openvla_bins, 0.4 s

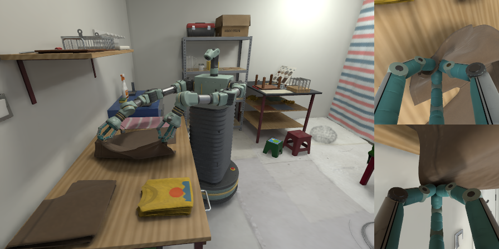R -502 79 1064, -54 75 -39, 49 -10 -87, 0, tips 0 -9 144, 6 4 142, -6 4 142. L -130 76 952, -50 87 5, -81 -44 -39, 3, tips 0 9 143, 10 -4 142, -7 -4 142. Base. Camera 1379, -1 -92 -39

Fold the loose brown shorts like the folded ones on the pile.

128 124 129 127 127 125 24 128 128 128 128 128 128 128 128 128 127 119 133 127 129 127 18 128 128 128 128 128 128 128 128 128 128 128 128
